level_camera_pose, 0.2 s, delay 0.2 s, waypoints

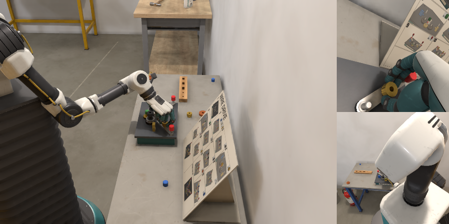R -19 809 1092, 2 100 0, 91 -1 -41, 20, tips 16 29 124, 24 65 125, 6 64 125, -10 43 56, -22 41 51. Base. Camera 1696, 0 57 82, 100 0 0
R495702523502600500591499459020t500500500i500500500m500500500r500500500l500500500 B500500500

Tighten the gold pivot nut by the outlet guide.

R495702523501600501600499496027t500497500i500503500m500503500l501499501
